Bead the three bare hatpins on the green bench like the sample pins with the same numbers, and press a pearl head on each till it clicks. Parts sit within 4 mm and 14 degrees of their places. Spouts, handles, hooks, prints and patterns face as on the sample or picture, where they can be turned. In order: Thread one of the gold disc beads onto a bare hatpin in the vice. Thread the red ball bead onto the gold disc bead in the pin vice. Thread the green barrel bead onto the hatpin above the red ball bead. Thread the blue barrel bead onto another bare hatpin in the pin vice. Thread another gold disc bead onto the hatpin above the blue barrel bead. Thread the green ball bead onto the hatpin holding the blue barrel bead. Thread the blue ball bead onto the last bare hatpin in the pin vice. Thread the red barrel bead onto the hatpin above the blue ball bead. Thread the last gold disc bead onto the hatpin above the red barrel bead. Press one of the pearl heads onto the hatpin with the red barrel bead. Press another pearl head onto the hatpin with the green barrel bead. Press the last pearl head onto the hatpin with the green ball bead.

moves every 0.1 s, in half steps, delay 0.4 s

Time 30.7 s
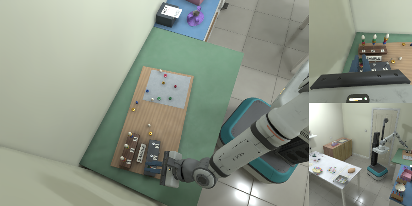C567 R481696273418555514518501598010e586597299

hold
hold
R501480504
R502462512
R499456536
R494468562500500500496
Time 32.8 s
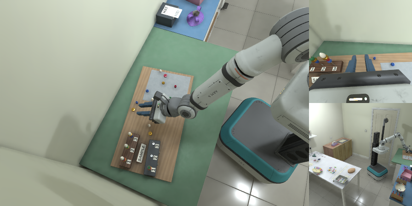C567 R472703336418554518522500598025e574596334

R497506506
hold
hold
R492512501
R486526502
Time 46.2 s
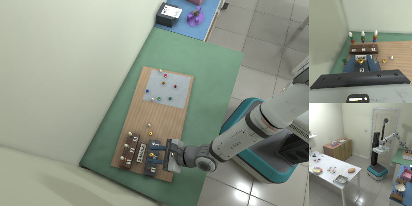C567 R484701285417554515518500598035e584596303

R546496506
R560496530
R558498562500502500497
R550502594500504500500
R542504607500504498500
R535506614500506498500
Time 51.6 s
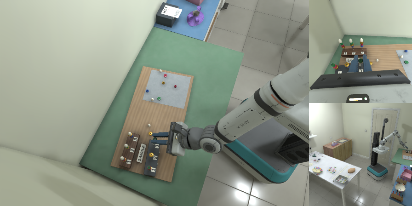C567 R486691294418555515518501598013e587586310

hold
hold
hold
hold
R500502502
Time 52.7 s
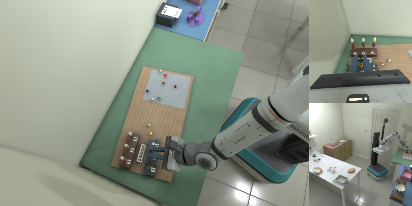C567 R483693285418555514518501598013e586591305

hold
hold
hold
R500512500
R498522500500500500520
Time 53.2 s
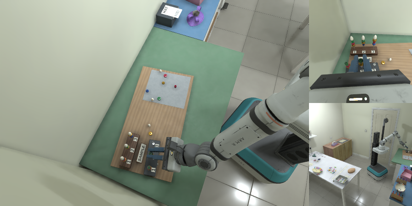C567 R483696285418555514517501598013e585592305

R498522500
hold
hold
hold
hold
hold
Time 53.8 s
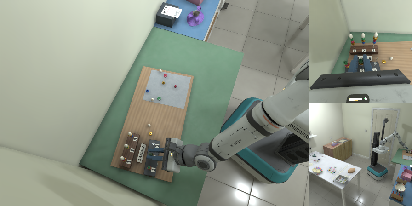C567 R483699285418555514517501598025e584595304

hold
R501480504
R504462513
R503456535500502500500
R502470563502504500500
R500488591502508500500
R499500609500512500500
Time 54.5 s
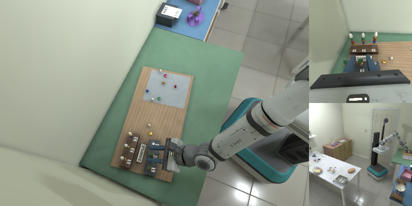C567 R483697285418555514517501598033e585592305

R498510617500514500500
R496516619500516500500
R498522619502518500500
R498524617502518502500
R499524615502518502500
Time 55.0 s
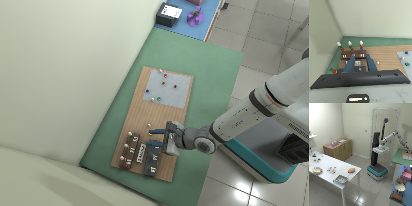C567 R484692305419555519523501597033e584586316

R497524615500518502500
R497528615500516500500
R495532612500514500500
R494534602502512500500
R494534588502510500500
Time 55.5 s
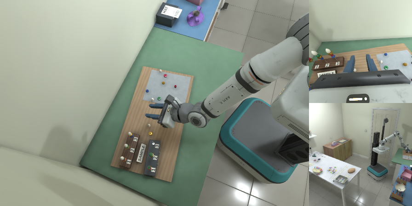C567 R483698334422554531537500593033e579589328

R494532562
R495528540
R498518518
hold
hold
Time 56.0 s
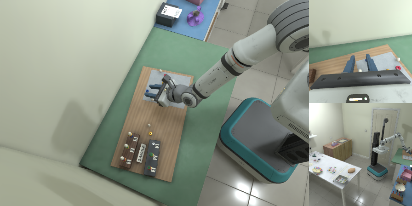C567 R482706359426554540547500588033e573595339

hold
hold
R492512501
R487526504
R485538506
R489538507
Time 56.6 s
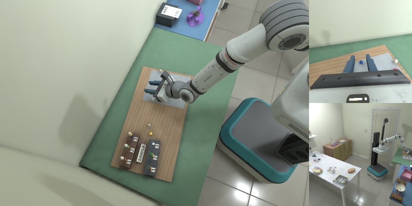C567 R481709362426554540547500588033e572597341

R494532503
R498526502500500500467
R500516500
R502510500
hold
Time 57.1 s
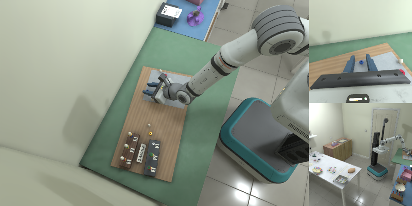C567 R479716364426554540547500588033e569604342

R500500500
hold
hold
hold
hold
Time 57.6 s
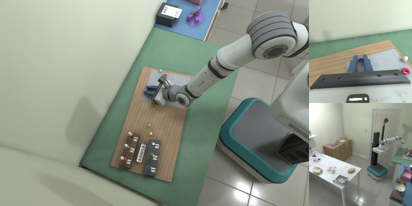C567 R478720364426554540547500588014e568606342

R501476496
R501450490
R505430466500496500500
R508428441498492500500
R510436413500486500500
R510444398500482500500
R511456388500478500500
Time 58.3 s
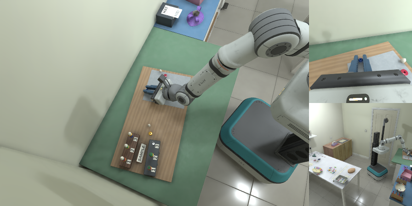C567 R479713362426554540547500588013e571600340

R511460386500476500500
R514466385500474500500
R512468383500474500500
R512472381500476500500
R512474383500478502500
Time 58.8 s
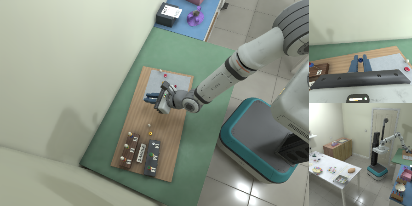C567 R481699339421554528534500594013e579589330

R513480391498482502500
R511488405498486500500
R508498428
R506508452500496500500
R503510476
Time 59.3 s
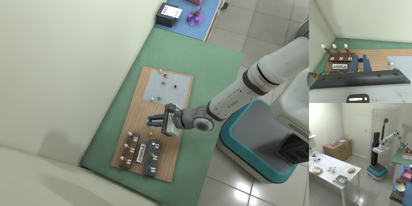C567 R484692310416553512514500599013e585584319

hold
hold
hold
R500502502
R500506502
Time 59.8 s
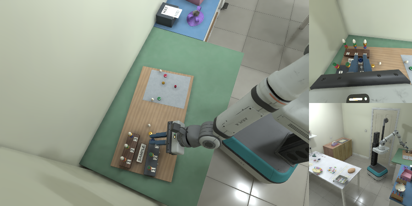C567 R486692296416553508509500600013e586586313

R500512502
R500512500
R502512500
R500510500
R500508500
hold
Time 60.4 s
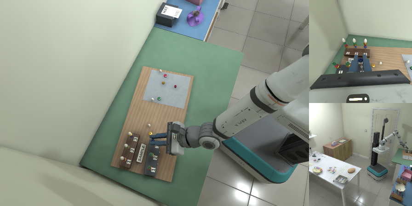C567 R486694296416553507509500600013e585587313

hold
R500520500
R500540500
R500548500
R500538500500500500520
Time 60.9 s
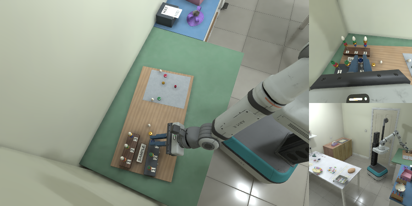C567 R486696296416553507509500600013e585588313

R500522500
hold
hold
hold
hold
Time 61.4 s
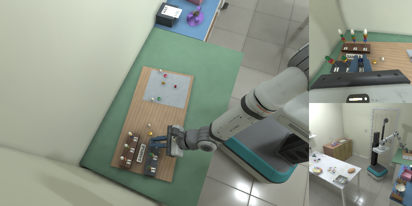C567 R486705296416553508509500600016e581594311

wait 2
R524498503
R549496513
R565494539500502500500
R563494569500506500496
R556498596500512498500
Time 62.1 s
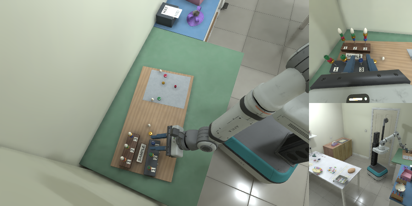C567 R487705297416553508509500600033e581594311

R550498610500514498500
R542498619500516498500
R538500622500516498500
R534500622500518498500
R534502620500518498500
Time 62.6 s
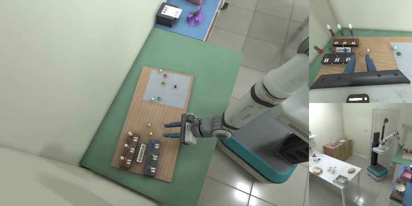C567 R502704314417554513515500599029e584585318

R532504621498518498500
R530506619500516498500
R527510613500512498500
R521514598500510498500
R512520574
